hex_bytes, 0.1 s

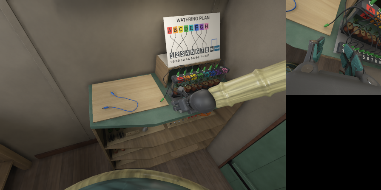R 202 519 465, -8 77 64, 94 -16 30, 59. Base. Camera 1520, 0 70 72, 100 0 0

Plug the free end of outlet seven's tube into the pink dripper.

8147B78107C587A8C0718800800800
